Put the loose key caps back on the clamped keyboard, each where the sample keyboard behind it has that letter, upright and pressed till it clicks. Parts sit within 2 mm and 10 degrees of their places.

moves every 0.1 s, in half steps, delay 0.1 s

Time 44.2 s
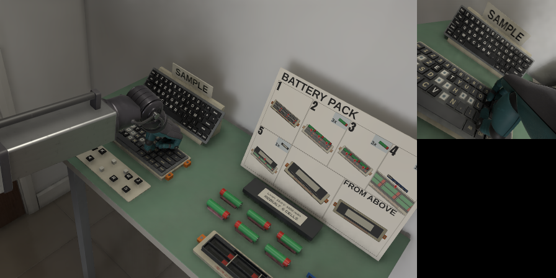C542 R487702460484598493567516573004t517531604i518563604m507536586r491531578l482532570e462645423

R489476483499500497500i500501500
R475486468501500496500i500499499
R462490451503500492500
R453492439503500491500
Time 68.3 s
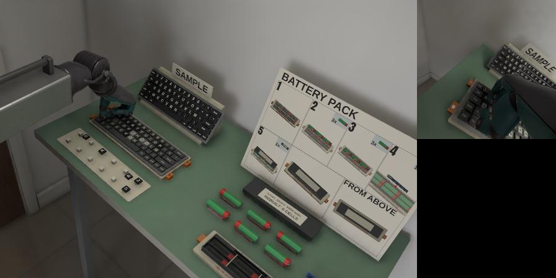C542 R451698484486599493566515574005t518531604i518565605m507537586r491531578l481532570e432642444

R453500441507492487500
R452510437507490487500
R456516444506492489500
R466518458503494491500
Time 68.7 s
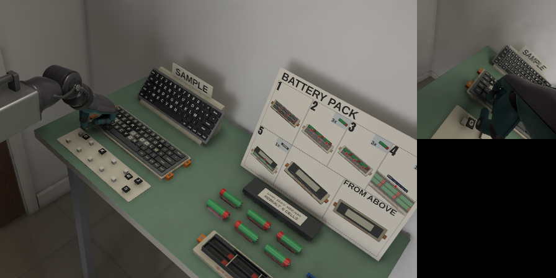C542 R441699471496600497562505578005t518531604i518565605m507537586r491531578l481532570e419643429

R480514474502496494500
R494506487
hold
R502500501
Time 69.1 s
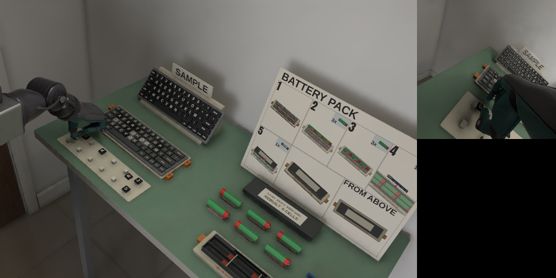C542 R437701467500600499560501580005t518531604i518565605m507537586r491531578l481532570e413646421

hold
R502508501
R499520502
R499526504
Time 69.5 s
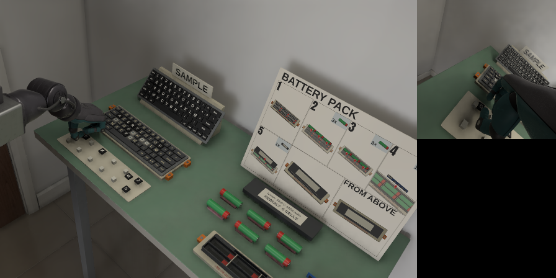C542 R437702467500600499560501580005t518531604i518565605m507537586r491531578l481532570e413647421

R499520502
R502512501
hold
hold
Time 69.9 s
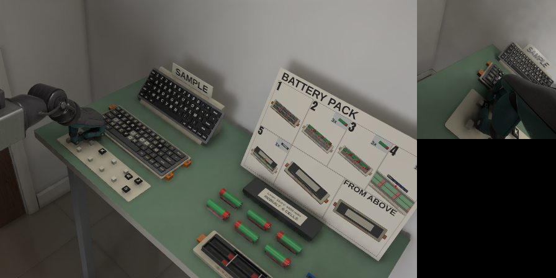C542 R437706467500600499560501580005t518531604i518565605m507537586r491531578l481532570e412650421

hold
Rt500503500i501497500
Rt500505500i501495499
hold
Ri501495499
Rt500498499i500499499
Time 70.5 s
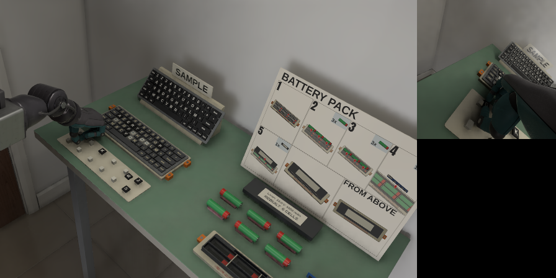C542 R437706467500600499560501580000t518535604i519561604m507537586r491531578l481532570e412650421

Rt500500498i500497498m500498497r501499497l501499498
R501498498t500501498m500498496r501499496l502499496
R501492498t500503499i500497499m500498496r500499496
R503482499i500497499m500498496r500499496l501499496
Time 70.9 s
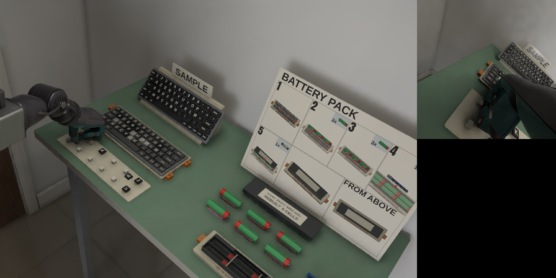C542 R437706467500600499560501580000t518534603i519559603m507535584r492530576l482532568e412650421

R502472501m500498496r500499496l501499497
R514472503t500503499m500499496r500499496l501500497
R534480506501504503500m500499496r500499496l501500498
R558488510503506503500i501496498m500500497l500500498
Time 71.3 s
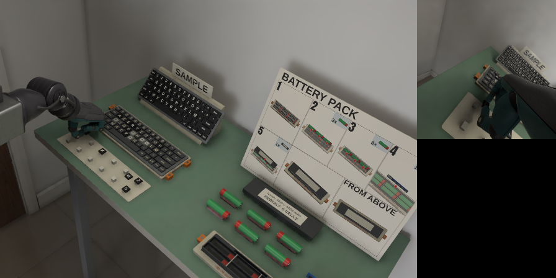C542 R438701467500600499560501580000t518535604i519559604m507533579r492529572l483531563e413646421

R580492513503506503500
R592496515505508504500
R594502516505510504500m500500499r500501498
R586506515503508503500
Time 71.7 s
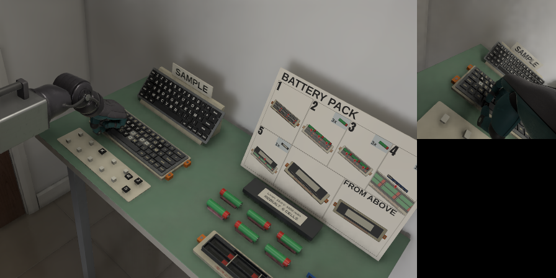C542 R453699470496600501564501577000t518535604i519559604m507533576r492529570l483530561e427645425

R568508511503506503500
R545508505504504501500
R518504502
hold
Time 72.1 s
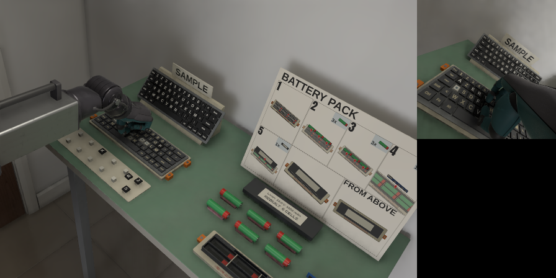C542 R468701473494600504568501574000t518535605i519559604m507533576r492529569l483531561e441646428

hold
hold
hold
R501508498
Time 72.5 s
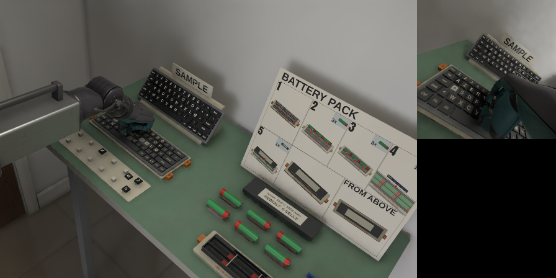C542 R468701473494600504568501574000t518535605i519559604m507533576r492529569l483530561e441647428

R501516498500502500500
R502512501
Rt500503497i500497499r500500498
hold
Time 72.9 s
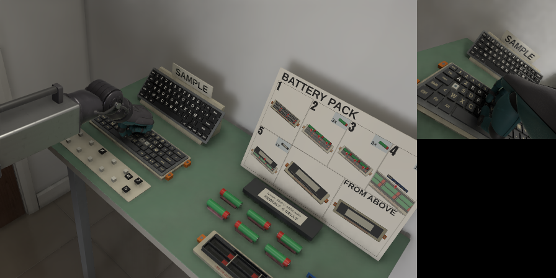C542 R468703473494600504568501573000t518535604i519559604m507533576r492529569l483530561e440648428

hold
Rt500501499i501498499r500500499
Rt500500501i500500499r500500501
Rt500499501
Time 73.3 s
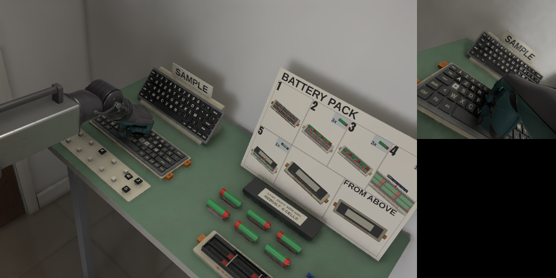C542 R468703473494600504568501573000t518536604i519560604m507533576r492529568l483530561e440648428

Rt500498500i500501500
Rt500498500
Rt500498500i500502501r500500499
Rt500497500i499504501m500501503r500501503l500500502
hold
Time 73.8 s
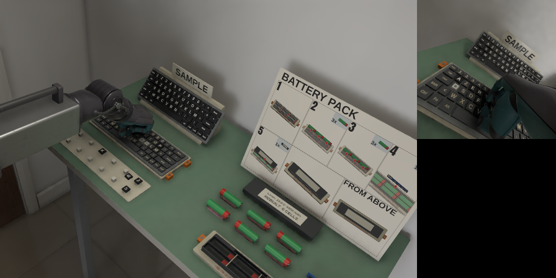C542 R468703473494600504568501573000t518534604i519561604m507533576r492529569l483530561e440648428

Ri499504501m500501503l500500502
Rm500501503l500501503
R501498498494500504500i500503501m500500502
R499492497488498511500
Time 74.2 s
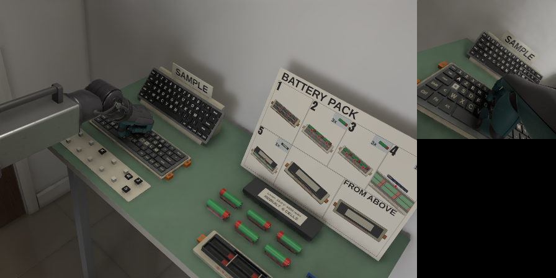C542 R468703473494600504568501573003t518531604i518563605m507534579r492530572l482531564e440648428

R496490494485498514500
R493490489486500514500i500499500m500501503r499500502l500500502
R493500489490500511500m499501504r499501503l500500504
R498514495m499502505r499501503
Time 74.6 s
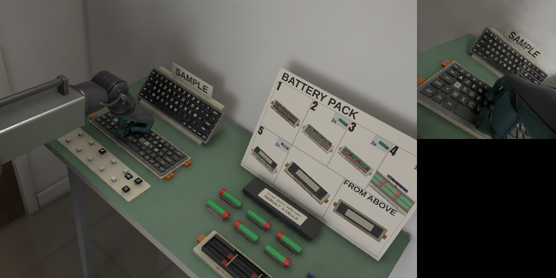C542 R467701471486599494567514573004t518531604i518566605m507534581r492530573l482531565e443644431

R501516498r500501503l500501502
R500510500m500501502r500500502l500501502
Ri499501501
hold
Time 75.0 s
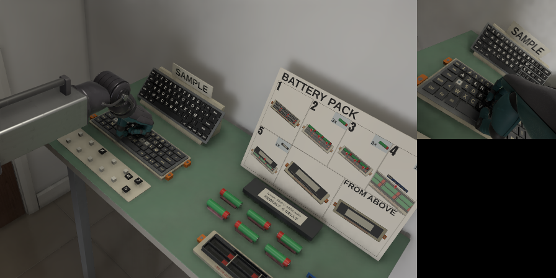C542 R466703471484598493567517572004t518531604i519563603m506536586r491531578l482532570e444645432

hold
R501490498i499502503
R500474494
R503476480501500498500i500501501
R508486460501498496500i500499499
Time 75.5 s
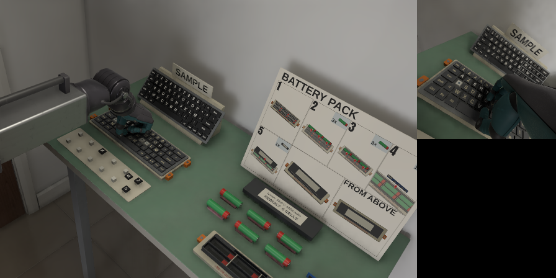C542 R466700470484598492567517572005t518531604i518565606m506536586r491531578l482532570e444643431

R510492440503496492500l500501501
R511494426503496491500
R511498419505496491500
R512504417505496491500
